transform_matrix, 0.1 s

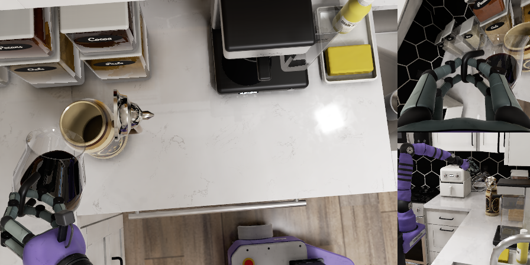R 533 -398 346, 62 -64 -45, -72 -24 -65, 7, tips 19 -10 146, 18 13 147, -18 11 146, -18 -12 146. Camera 243 -405 1062, -2 -13 -99, -100 8 1
matrix: -0.309 -0.719 0.623 0.533 -0.731 -0.240 -0.639 -0.398 0.609 -0.653 -0.451 0.346; gripper: 0.007; thumb: 0.019 -0.010 0.146; index: 0.018 0.013 0.147; middle: -0.018 0.011 0.146; ring: -0.018 -0.012 0.146

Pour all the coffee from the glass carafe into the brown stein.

matrix: -0.326 -0.699 0.637 0.529 -0.760 -0.207 -0.616 -0.406 0.562 -0.685 -0.463 0.356; gripper: 0.000; thumb: 0.019 0.016 0.131; index: 0.018 -0.029 0.118; middle: -0.018 -0.024 0.123; ring: -0.018 0.026 0.122
